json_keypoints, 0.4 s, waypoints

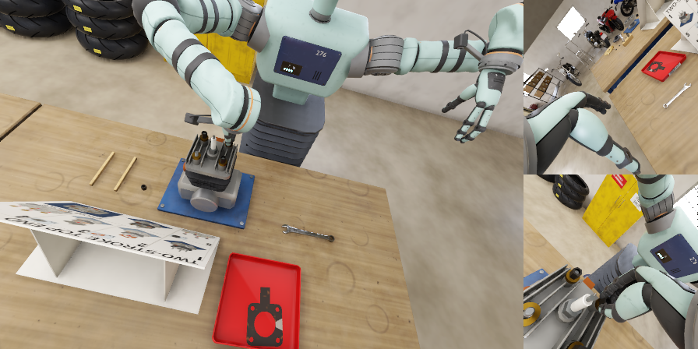R 454 -167 227, 3 -1 -100, -100 0 -3, 5, tips 12 30 104, 21 47 106, 5 48 105. L 391 329 397, 0 0 -100, -100 0 0, 81, tips 13 10 103, 18 -89 104, 3 -90 105. Base. Camera 871 -115 665, -60 8 -79, -14 97 20
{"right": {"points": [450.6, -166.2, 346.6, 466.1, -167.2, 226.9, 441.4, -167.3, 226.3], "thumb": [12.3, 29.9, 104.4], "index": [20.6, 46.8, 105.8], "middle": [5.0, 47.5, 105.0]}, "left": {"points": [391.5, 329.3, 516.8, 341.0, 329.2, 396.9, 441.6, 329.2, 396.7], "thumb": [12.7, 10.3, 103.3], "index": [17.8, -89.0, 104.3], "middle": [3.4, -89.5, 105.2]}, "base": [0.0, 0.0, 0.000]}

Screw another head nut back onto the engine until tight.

{"right": {"points": [450.2, -163.9, 346.3, 460.0, -175.8, 226.8, 446.9, -160.6, 225.9], "thumb": [15.1, 41.5, 100.7], "index": [18.3, 39.0, 102.9], "middle": [4.7, 41.7, 103.0]}, "left": {"points": [391.5, 329.4, 516.6, 340.9, 329.5, 396.8, 441.5, 329.5, 396.5]}}
